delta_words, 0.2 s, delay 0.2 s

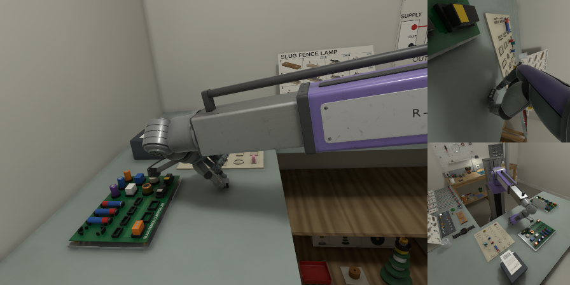R -13 356 609, 58 81 -7, 12 0 99, 15, tips 15 24 122, 15 71 123, 6 37 87, -8 32 78, -18 32 70. Base. Camera 376, -4 38 93, 99 10 0

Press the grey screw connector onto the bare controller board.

R down 4 near 1 tipaway 0 close 1t500501500i500497500m500500500r500500499l501500500 B500500500
